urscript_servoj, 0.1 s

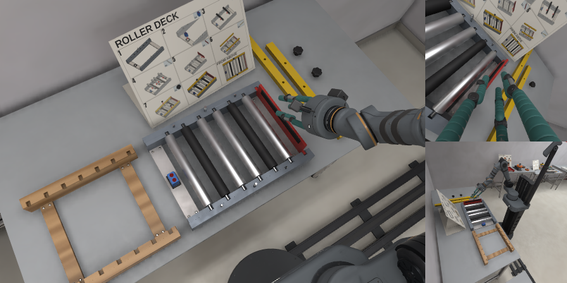R joints 93 -86 23 131 -15 -19 107, 526 -186 983, 67 1 -74, 74 2 67, 36. Torso joints 767. Base. Camera 252 252 1783, 32 -23 -92, -49 -87 5
servoj([1.6234, -1.5048, 0.3996, 2.2823, -0.2564, -0.3276, 1.8707])
rq_move(184)
set_torso([0.767])
set_base([0.000, 0.000, 0.0000])

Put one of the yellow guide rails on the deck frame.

servoj([1.5903, -1.4683, 0.3448, 2.2887, -0.3471, -0.2762, 1.9346])
rq_move(163)
